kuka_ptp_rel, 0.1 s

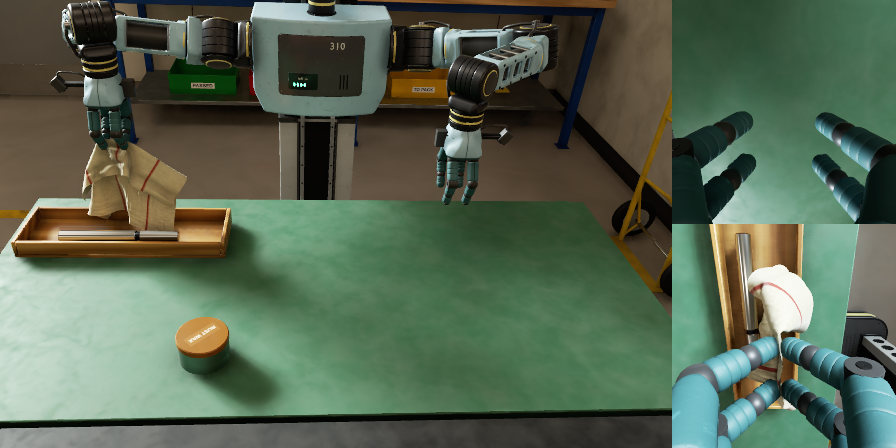R joints 128 78 -108 103 102 -106 -155, 418 -397 199, 0 0 -100, -100 -1 0, 0, tips 19 -10 129, 19 5 128, -19 5 129, -19 -10 129. L joints 112 54 -104 99 -77 92 44, 483 249 142, 0 0 -100, 100 -1 0, 44, tips 18 30 131, 19 -30 131, -19 -30 131, -19 31 131. Torso joints 656. Base. Camera 1448 -42 706, -83 6 -56, 4 100 4

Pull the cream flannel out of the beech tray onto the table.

L: GRIP(44.1)
